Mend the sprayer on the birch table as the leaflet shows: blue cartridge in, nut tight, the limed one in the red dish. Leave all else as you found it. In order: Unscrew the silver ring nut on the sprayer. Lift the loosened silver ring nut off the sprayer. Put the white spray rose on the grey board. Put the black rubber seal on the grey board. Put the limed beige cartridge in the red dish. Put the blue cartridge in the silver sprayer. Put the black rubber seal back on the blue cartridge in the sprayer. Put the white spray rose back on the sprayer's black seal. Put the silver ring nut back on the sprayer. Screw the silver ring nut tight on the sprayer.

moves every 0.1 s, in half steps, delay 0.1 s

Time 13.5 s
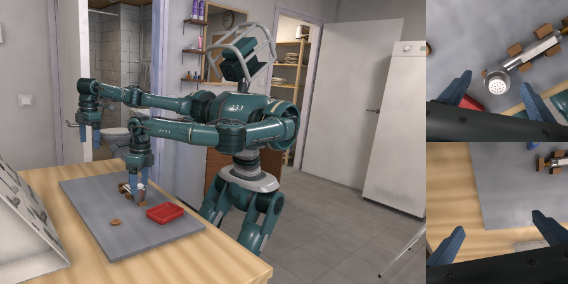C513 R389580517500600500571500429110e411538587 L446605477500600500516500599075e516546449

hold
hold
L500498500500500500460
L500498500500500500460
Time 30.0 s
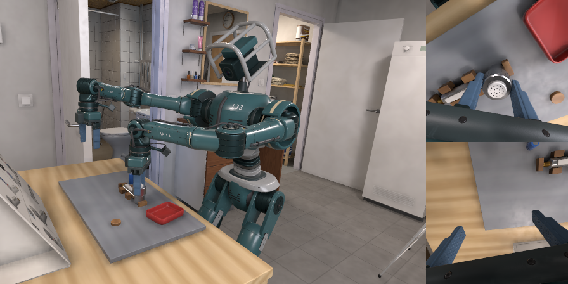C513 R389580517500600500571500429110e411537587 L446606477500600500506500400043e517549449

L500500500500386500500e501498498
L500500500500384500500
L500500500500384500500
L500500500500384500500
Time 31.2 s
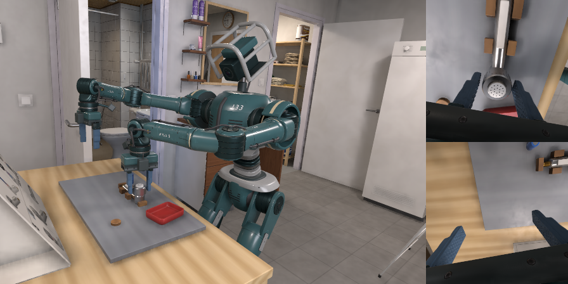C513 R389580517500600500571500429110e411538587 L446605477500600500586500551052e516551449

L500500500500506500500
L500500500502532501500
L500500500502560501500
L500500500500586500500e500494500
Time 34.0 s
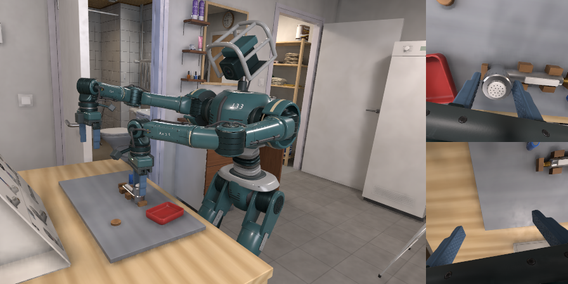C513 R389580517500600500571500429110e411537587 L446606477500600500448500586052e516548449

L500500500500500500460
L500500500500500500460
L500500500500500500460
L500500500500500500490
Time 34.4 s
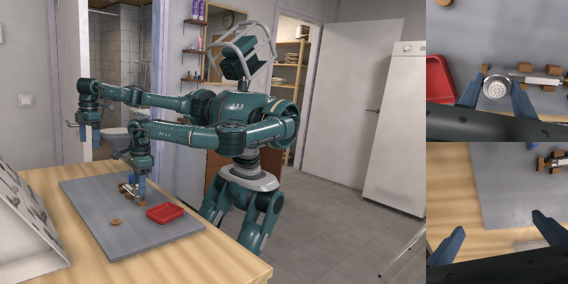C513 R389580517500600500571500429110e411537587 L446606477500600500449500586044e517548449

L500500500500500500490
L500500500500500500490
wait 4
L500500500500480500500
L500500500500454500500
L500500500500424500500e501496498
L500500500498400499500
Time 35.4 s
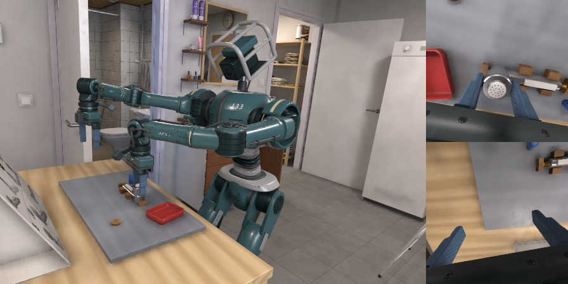C513 R389580517500600500571500429110e411537587 L446606477500600500436500577043e517549449

L500500500498388499500
L500500500500386500500
L500500500498386499500e499500502
L500500500500386497500
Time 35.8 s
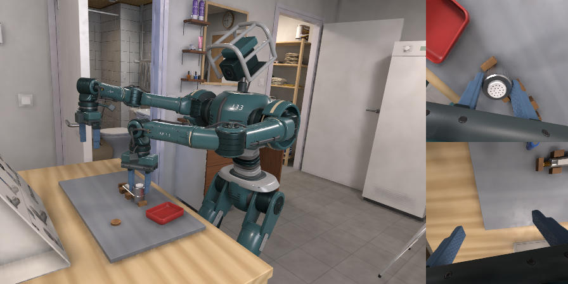C513 R389580517500600500571500429110e411538587 L446605477499600500401499511043e517549449

L500500500501384498500e496496502
L500500500500386500500
L500500500500386500500
L500500500501386498500
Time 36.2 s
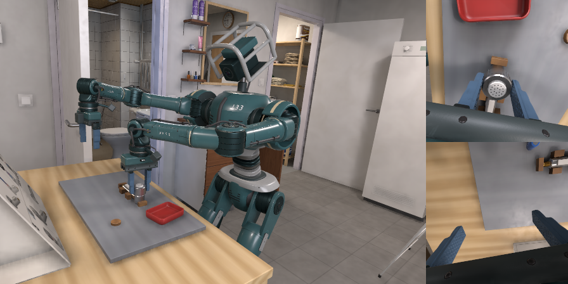C513 R389580517500600500571500429110e411538587 L446605477500600500425500434043e517548449

L500500500501384498500e500498500
L500500500500386500500
L500500500500384500500
L500500500500386500500
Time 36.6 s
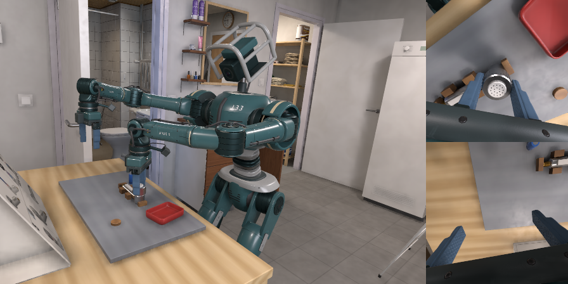C513 R389580517500600500571500429110e411538587 L446605477500600500499500400043e516549449

L500500500500384500500e500500500
L500500500500386500500
L500500500500386500500
L500500500500384500500
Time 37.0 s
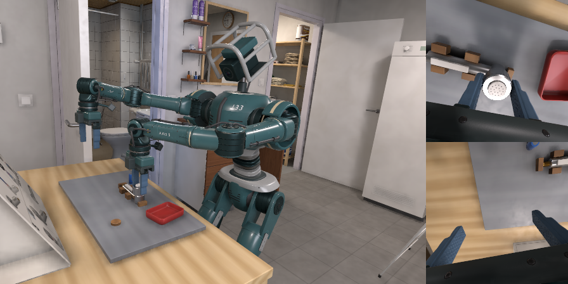C513 R389580517500600500571500429110e411538587 L446605477500600500573500431043e516549449

L500500500500384500500e500502500
L500500500500384500500
L498500499500386500500
L498500499500390500500e500500500
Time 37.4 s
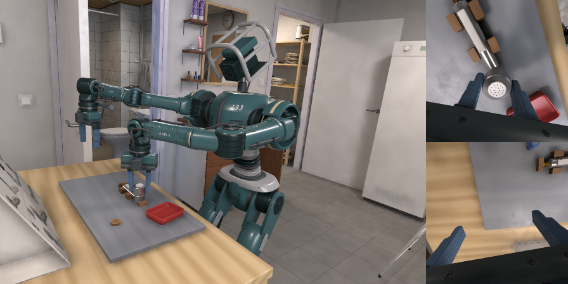C513 R389580517500600500571500429110e411538587 L446605477500600500600500509043e516550449

L500500500500412500500
L500500500500440500500
L500496500500468500500
L500492500500488500500
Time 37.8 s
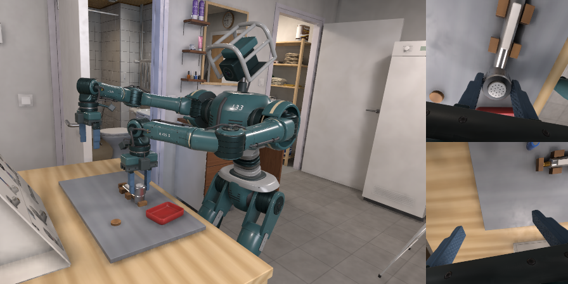C513 R389580517500600500571500429110e411538587 L446605477500600500575500566043e516551449

hold
hold
hold
L500486500
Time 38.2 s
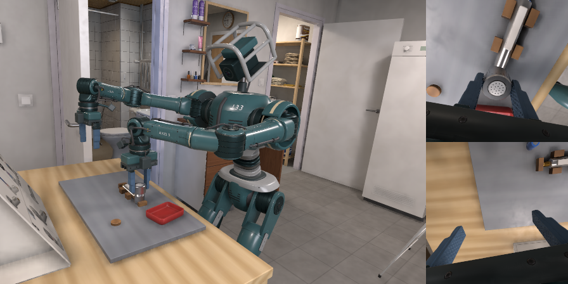C513 R389580517500600500571500429110e411538587 L446604477500600500571500570043e516550449

R502500497500500500460 L500470500
R516502490500500500460 L500460500
R533506478500500500460 L504458498
R555512462500500500460 L511450486
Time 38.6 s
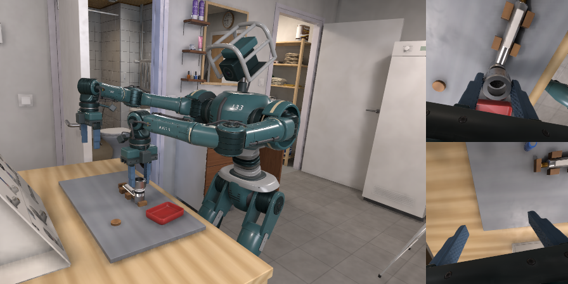C513 R391580515500600500571500429093e411538587 L446598477500600500571500570043e516548449

R573516450500500500467 L525446469
R583516443 L546466442e554480458
R583516443e505498453 L564492423e572492448
R583518443 L572508412e581502447
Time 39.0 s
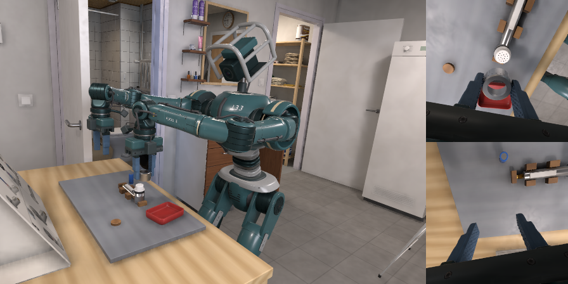C513 R406583505500600500571500429057e411539580 L453590468500600500571500570043e522543445

R584516442 L572508412
R583518443 L571510414
R583516443 L570508412
R584518442 L574508410
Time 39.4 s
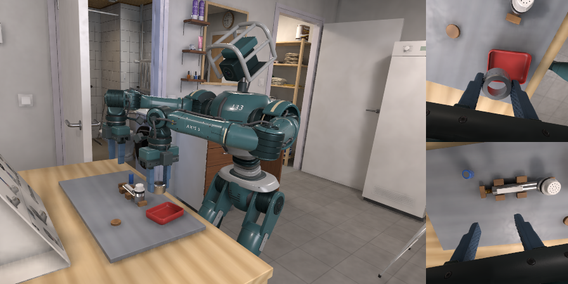C513 R424587493500600500571500429056e413539568 L468592450500600500571500570043e539544434

R584518442 L574508410
R582520445501500498500 L572508412e578500483
R573524450 L571508414e576496488
R551532464 L572508412
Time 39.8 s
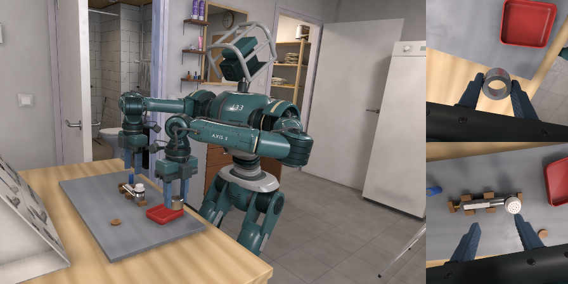C513 R441591481500600500571500429056e418540554 L483593431500600500571500570043e556546429

R528534481 L571508414
R509524495 L568508414
L566508417
R500500500 L556506432
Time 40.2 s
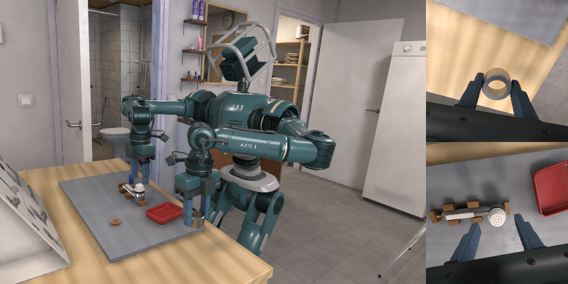C513 R446597477500600500571500429056e422543548 L498595412500600500571499570043e570546428

L540504453
L520502475
L507500491
hold
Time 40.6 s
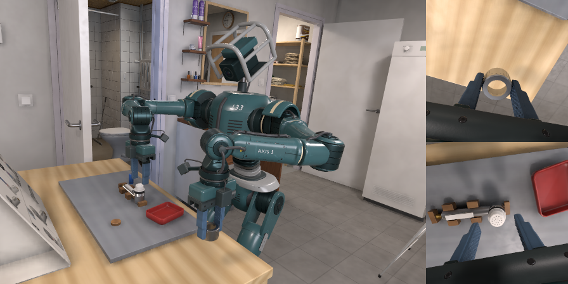C513 R446596477500600500571500429056e422543548 L506596404500600500571500570043e576547429

hold
R500512500500500500486
R498524499
R498532499
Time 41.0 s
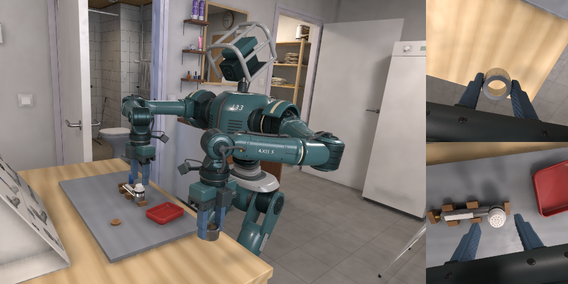C513 R446598477500600500571500429051e422544548 L506596404500600500571500570043e576547429

R498528499
R500518500
hold
hold
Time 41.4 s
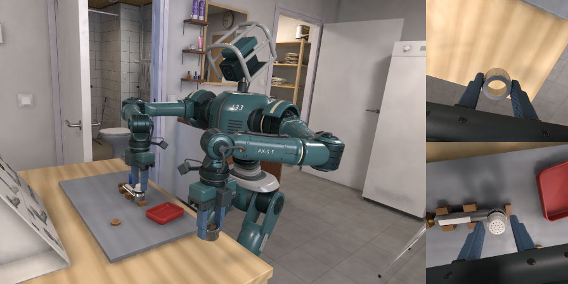C513 R446603477500600500571500429042e422546548 L506596404500600500571500570043e576547429

R500500500500500500460
R498500499500500500460
R500500500500500500464
hold
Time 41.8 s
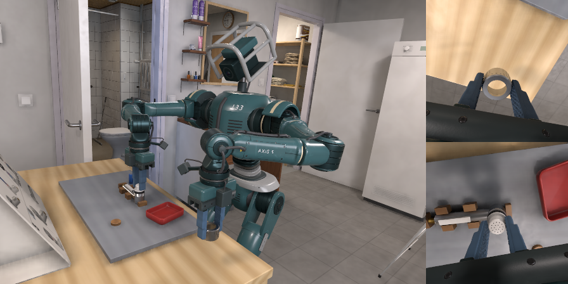C513 R446603477500600500571500429025e422546548 L506596404500600500571500570043e576547429

R500498500
R500488500
R500478500
R500474500 L500500500
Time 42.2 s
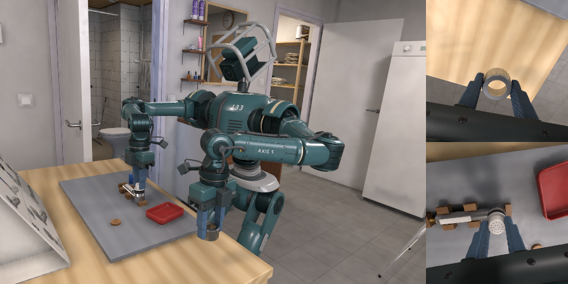C513 R446601477500600500571500429025e422546548 L506596404500600500571500570043e576547429

R500476500
R500484500
hold
hold
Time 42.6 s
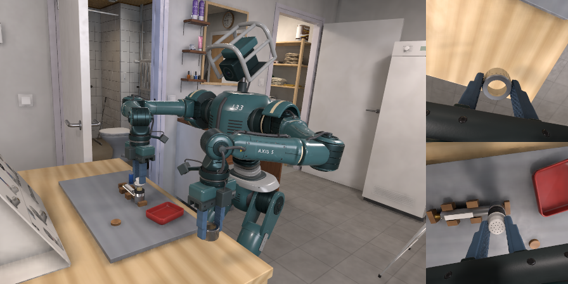C513 R446597477500600500571500429025e422544548 L506596404500600500571500570043e576547429

hold
R516500518
R534504535
R548520549
R551540551
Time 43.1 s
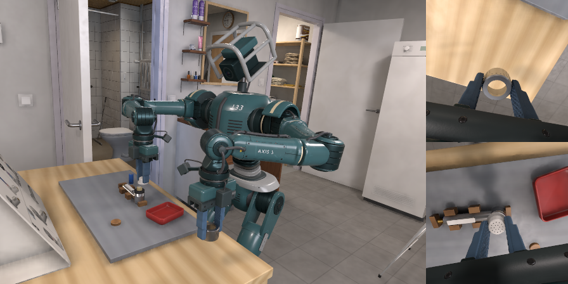C513 R450597480500600500571500429025e420544550 L506596404500600500571500570043e576547429

R534564535
R513578513
R502566501
R498540499
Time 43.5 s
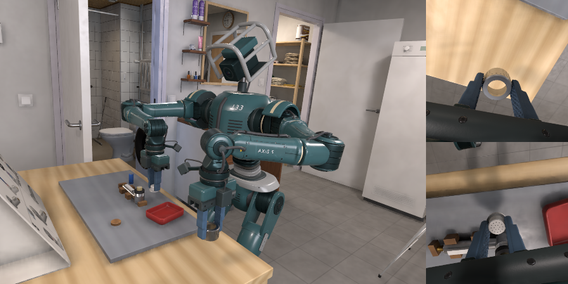C513 R457609487500600500571500429025e419550552 L506596404500600500571500570043e576547429

R498518499499500502500
R500506500
hold
hold
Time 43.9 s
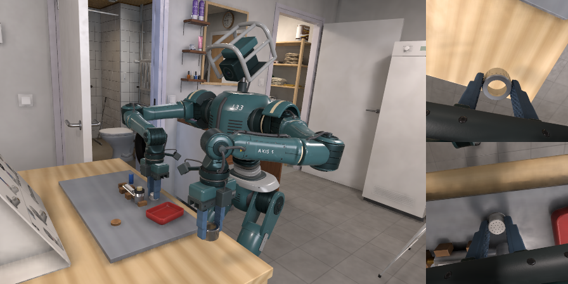C513 R457615487500600500571500429025e419553552 L506596404500600500571500570043e576547429

R500500500500500500517
hold
hold
hold
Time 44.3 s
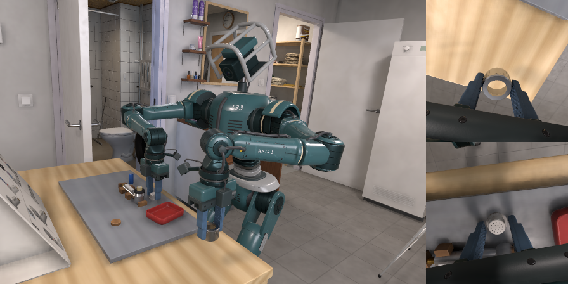C513 R457615487500600500571500430041e419553552 L506596404500600500571500570043e576547429

R500490500
R500472500
R500448500
R500426500
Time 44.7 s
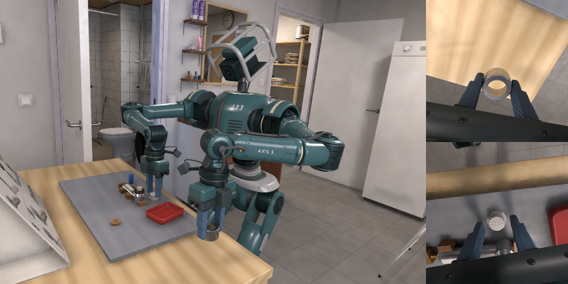C513 R457611487500600500571500429042e419551552 L506596404500600500571500570043e576547429

R484428485500500500506
R460454460
R449482449
R455496454
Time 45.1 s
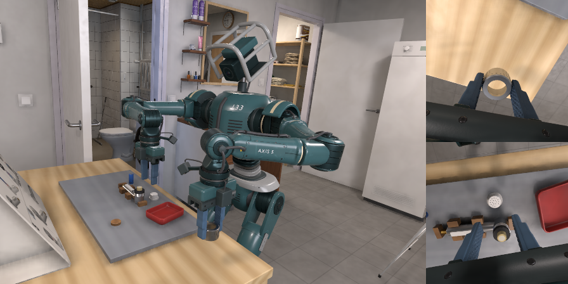C513 R451599482500600500571500429048e420545551 L506596404500600500571500570043e576547429

R472500470
R487500487
R497502498
hold
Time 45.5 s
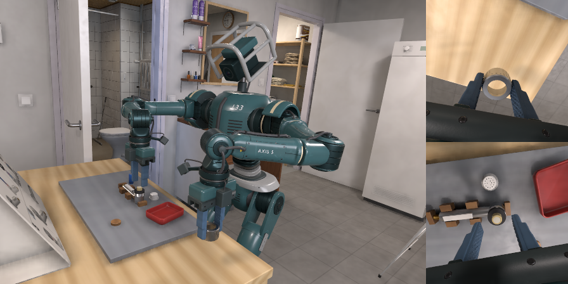C513 R446599477500600500571500429048e422545548 L506596404500600500571500570043e576547429

hold
hold
R500514500
R500526500
R500534500
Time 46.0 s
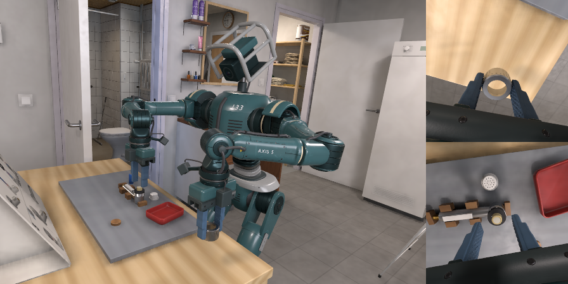C513 R446600477500600500571500429048e422545548 L506596404500600500571500570043e576547429

R498530499
R500520500
hold
hold
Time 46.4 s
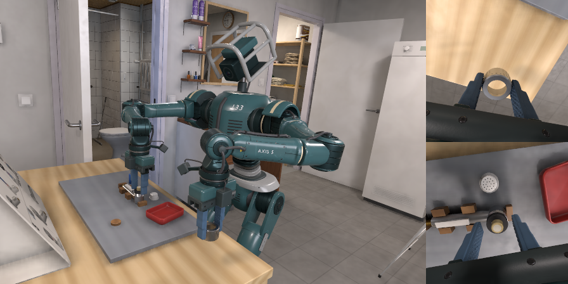C513 R446606477500600500571500429048e422548548 L506596404500600500571500570043e576547429

R500498500500500500460
R500500500500500500460
R500500500500500500460
R500500500500500500461
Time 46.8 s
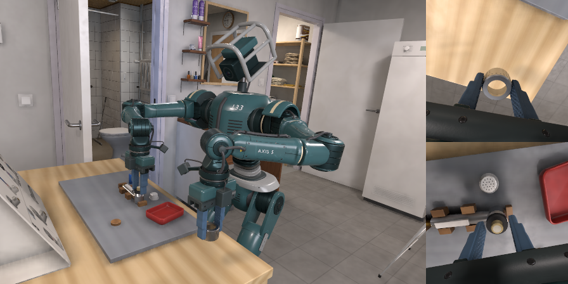C513 R446606477500600500571500429034e422548548 L506596404500600500571500570043e576547429

hold
hold
R500498500
R500486500
R500472500
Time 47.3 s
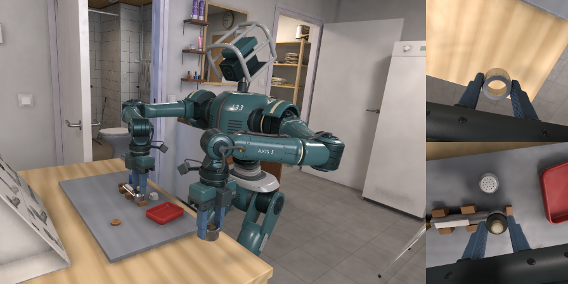C513 R446606477500600500571500429033e422548548 L506596404500600500571500570043e576547429

R500464500
R500466500e500476500 Le500502500
R500478500 Le503492500
hold
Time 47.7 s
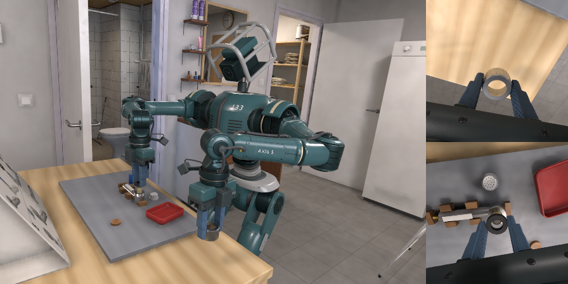C513 R446599477500600500571500429033e422545548 L506596404500600500571500570043e576547429

hold
hold
R482500484
R466502465
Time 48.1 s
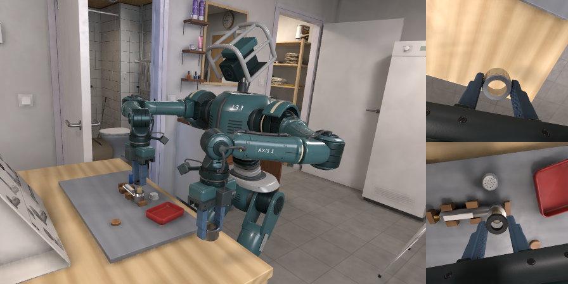C513 R446598476500600500571500429033e422544548 L506596404500600500571500570043e576546429

R452518451
R450540447
R465564464
R486578486
